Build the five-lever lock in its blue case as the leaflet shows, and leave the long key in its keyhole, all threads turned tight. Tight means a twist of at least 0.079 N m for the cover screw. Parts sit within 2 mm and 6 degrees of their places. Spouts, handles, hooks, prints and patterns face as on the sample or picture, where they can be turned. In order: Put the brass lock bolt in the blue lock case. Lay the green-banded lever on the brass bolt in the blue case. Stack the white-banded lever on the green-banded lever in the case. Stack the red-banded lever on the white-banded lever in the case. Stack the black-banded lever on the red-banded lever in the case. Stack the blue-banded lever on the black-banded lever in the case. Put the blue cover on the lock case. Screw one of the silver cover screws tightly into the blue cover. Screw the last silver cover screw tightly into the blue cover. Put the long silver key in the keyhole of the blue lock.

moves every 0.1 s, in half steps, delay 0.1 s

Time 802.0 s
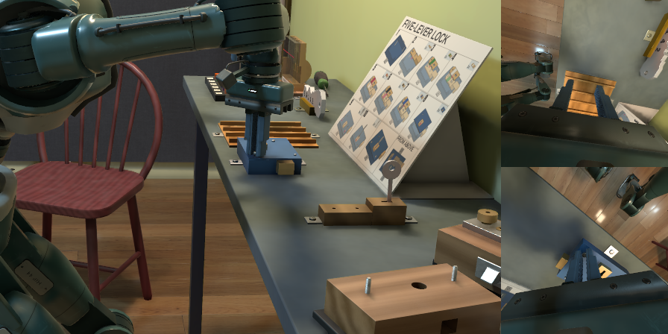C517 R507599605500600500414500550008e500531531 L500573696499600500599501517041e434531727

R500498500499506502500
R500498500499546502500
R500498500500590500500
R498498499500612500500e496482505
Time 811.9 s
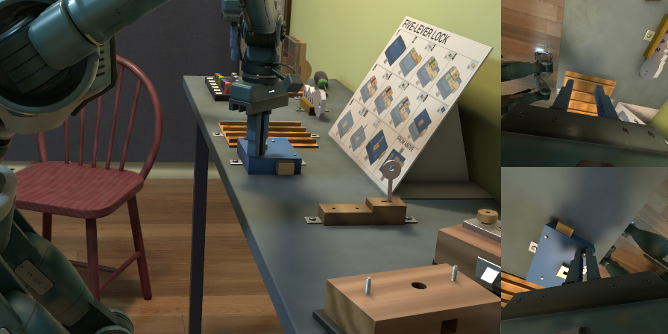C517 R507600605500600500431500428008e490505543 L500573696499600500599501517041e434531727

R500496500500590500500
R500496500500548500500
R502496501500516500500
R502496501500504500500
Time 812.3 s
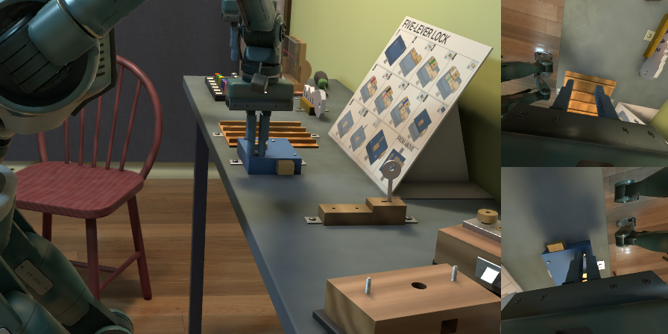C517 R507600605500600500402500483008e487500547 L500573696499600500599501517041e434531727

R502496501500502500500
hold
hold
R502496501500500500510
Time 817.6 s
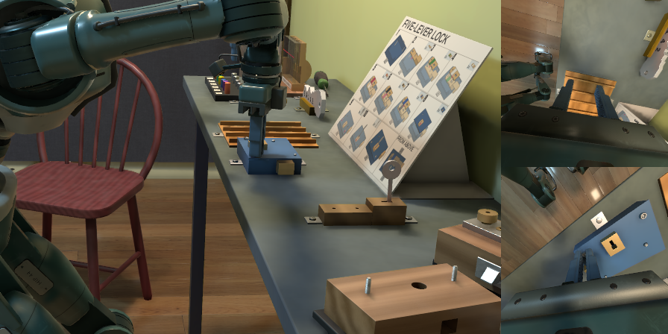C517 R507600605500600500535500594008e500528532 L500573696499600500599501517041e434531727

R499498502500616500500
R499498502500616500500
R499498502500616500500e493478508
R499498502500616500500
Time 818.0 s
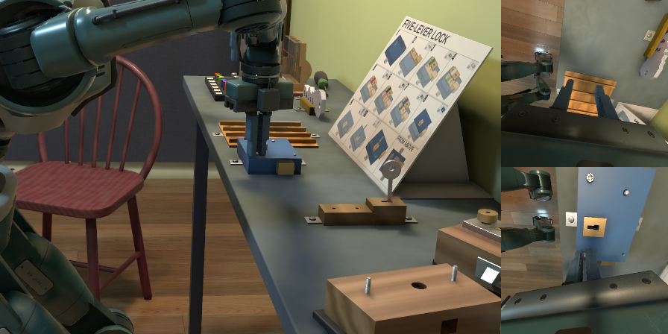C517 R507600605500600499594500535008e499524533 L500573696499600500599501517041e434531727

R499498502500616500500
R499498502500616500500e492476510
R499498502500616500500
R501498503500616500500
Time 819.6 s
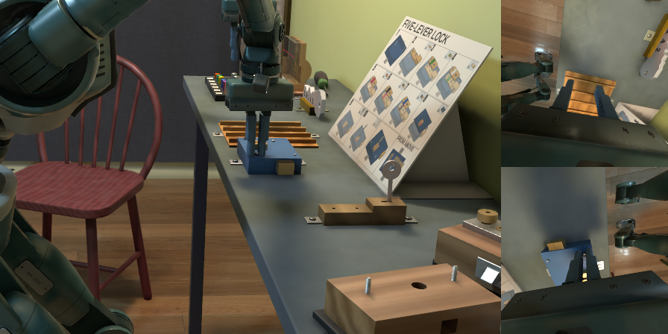C517 R507600605500600499402500481008e487501546 L500573696499600500599501517041e434531727

R500496500500504500500
R500496500500502500500
hold
hold
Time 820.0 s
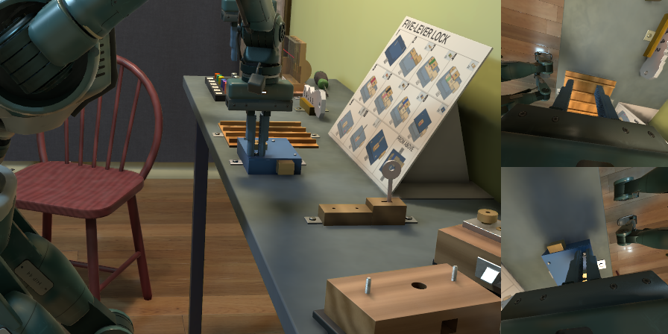C517 R507600605500600499401500485008e487501547 L500573696499600500599501517041e434531727

hold
hold
R500494500
hold
hold
R500494500500500500510
R500494500500500500506
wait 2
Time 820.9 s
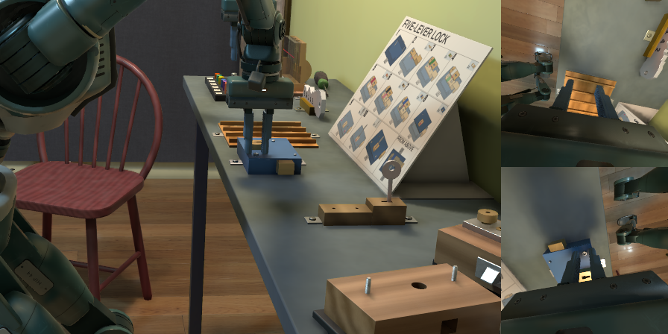C517 R507599605500600500401500485014e487500547 L500573696499600500599501517041e434531727

R500502500500474500500
R498500499500428500500
R498500499500396500500
R501502498500386500500
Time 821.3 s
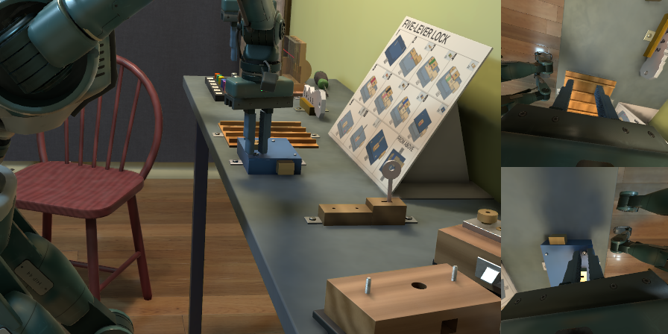C517 R507599605500600500412500452014e488502545 L500573696499600500599501517041e434531727

R501502498500384500500
R500500500498384499500
R500500500498384499500e514526486
R500500500500384500500
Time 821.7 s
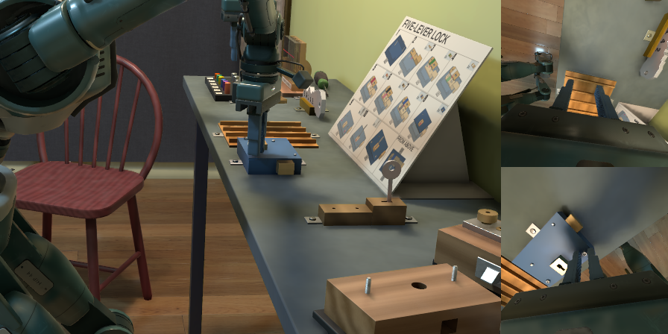C517 R507599605500600499479499402014e493509540 L500573696499600500599501517041e434531727

R500500500500384500500
R500500500500384500500
R500500500500384500500e510522491
R500500500500384500500
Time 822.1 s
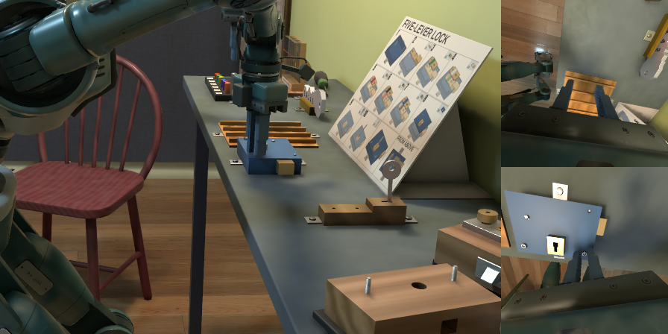C517 R507599605500600500560500420014e496516536 L500573696499600500599501517041e434531727

R500502500500382500500
R500502500500382500500
R499500502500384500500e506518496
R499500502500382500500
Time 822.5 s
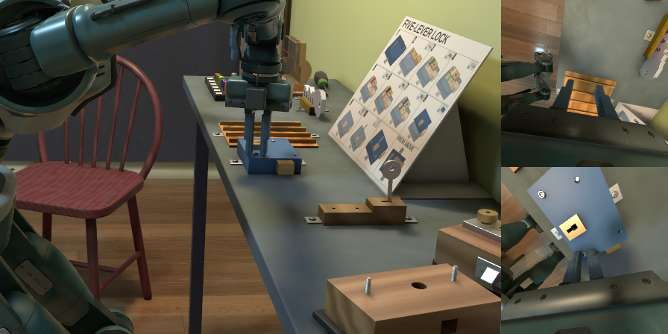C517 R507599605500600500600500494014e498521534 L500573696499600500599501517041e434531727

R500500500500382500500
R501500498500382500500e505516493
R500500500500384500500
R499500502500384500500
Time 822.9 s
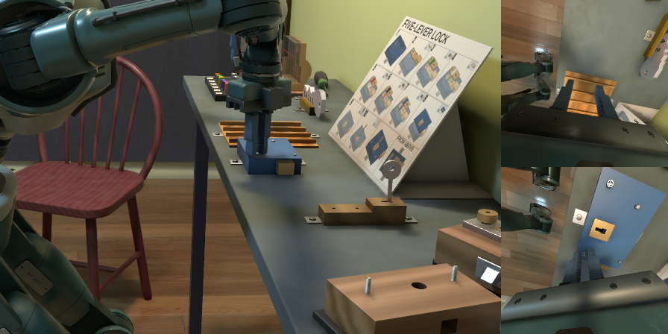C517 R507599605500600500569500573014e499525533 L500573696499600500599501517041e434531727

R500502500500384500500
R500500500500384500500e503514497
R500500500500384500500
R500500500500382500500
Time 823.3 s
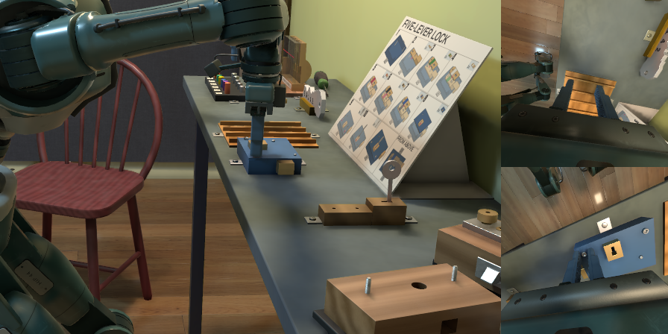C517 R507599605500600500490500600014e500528532 L500573696499600500599501517041e434531727

R500502500500382500500e503512499
R500500500498384499500
R500500500498408499500
R500500500500456500500
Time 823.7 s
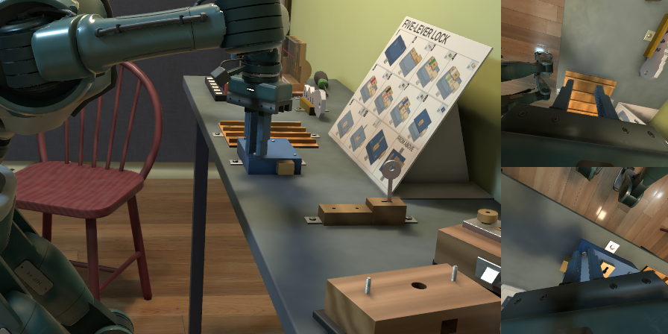C517 R507599605500600499419501558014e501531532 L500573696499600500599501517041e434531727

R500500500500488500500
hold
R500500500500500500500
hold
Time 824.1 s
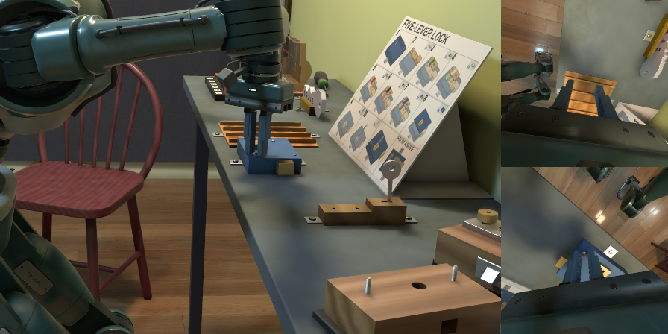C517 R507599605500600499413501549014e501532532 L500573696499600500599501517041e434531727

hold
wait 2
R500504500
hold
hold
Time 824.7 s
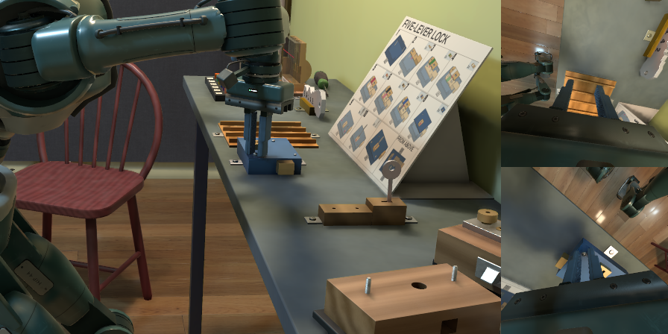C517 R507600605500600499413500549014e501532531 L500573696499600500599501517041e434531727

hold
R500500500500500500486
hold
hold
hold
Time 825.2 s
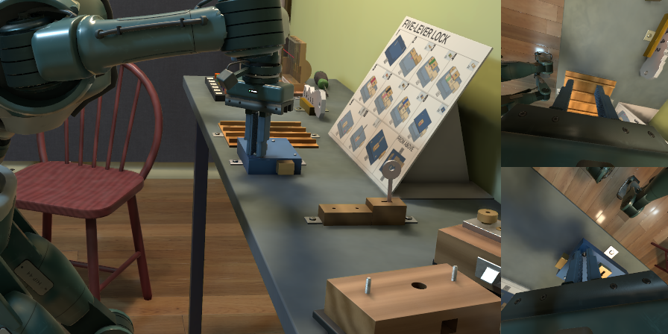C517 R507600605500600499413501549008e501532531 L500573696499600500599501517041e434531727

R500500500500526500500
R500500500500572500500
R500500500500604500500e497484503
R499500502500614500500
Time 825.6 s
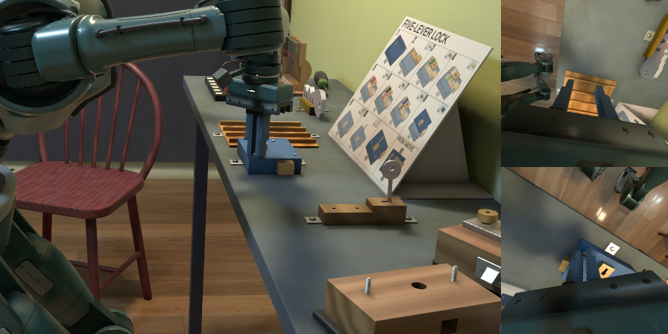C517 R507600605500600499427501568008e501532532 L500573696499600500599501517041e434531727

R499500502500616500500
R499500502500616500500
R497500501500616500500e497482503
R499500502503616499500
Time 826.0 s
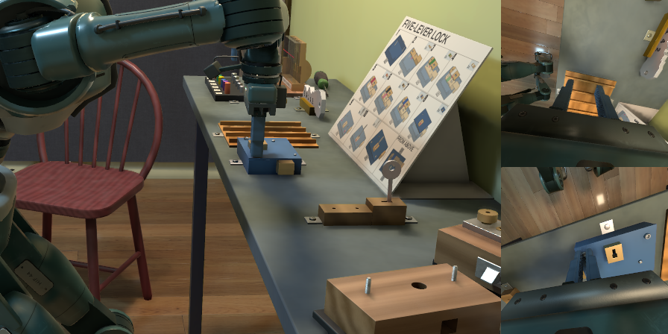C517 R507600605500600499492501600008e500529532 L500573696499600500599501517041e434531727

R499500502501616498500
R499500502500616500500e494482504
R499500502500616500500
R499500502500616500500
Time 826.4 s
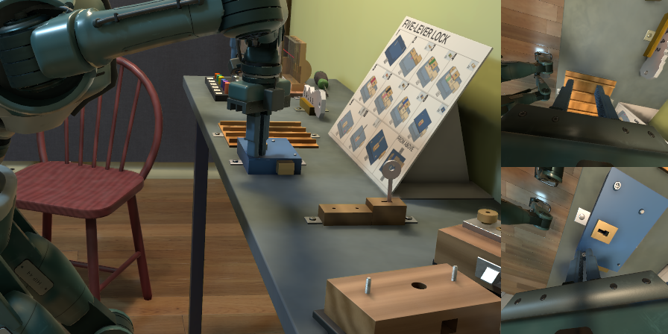C517 R507600605500600499578501563008e499525533 L500573696499600500599501517041e434531727

R499500502501618498500
R499500502501618498500e493476508
R499500502500616500500
R499500502500616500500
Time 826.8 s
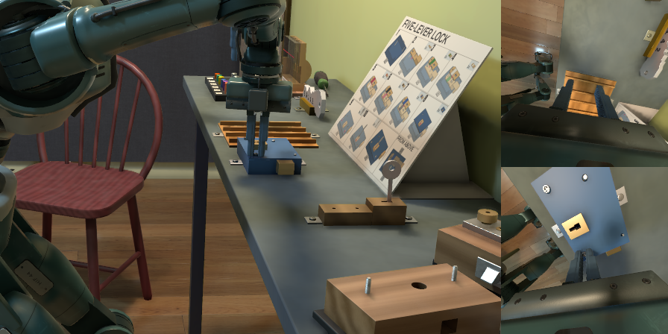C517 R507600605500600499598500482008e498521534 L500573696499600500599501517041e434531727

R499502502500616500500e491474512
R501502503501616498500
R501502503500616500500
R501502503500616500500
